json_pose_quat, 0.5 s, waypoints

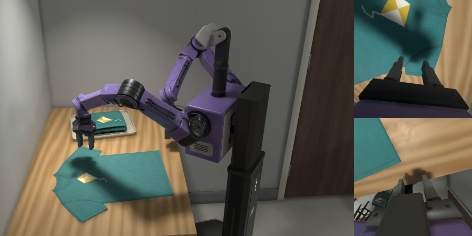R 297 12 80, 0 -1 -100, 47 -88 1, 49. L 557 317 92, 0 0 -100, 99 12 0, 49. Base. Camera -544 1555 1069, 41 -79 -46, -88 -47 3
{"right": {"position": [0.297, 0.012, 0.080], "rotation": [0.003, 0.970, 0.243, 0.000], "gripper": 0.049}, "left": {"position": [0.557, 0.317, 0.092], "rotation": [0.002, -0.664, -0.747, 0.000], "gripper": 0.049}, "base": [0.000, 0.000, 0.000]}

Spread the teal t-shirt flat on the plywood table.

{"right": {"position": [0.284, 0.092, 0.075], "rotation": [0.002, 0.950, 0.311, -0.002]}, "left": {"position": [0.595, 0.385, 0.079], "rotation": [0.001, -0.865, -0.503, 0.000]}}
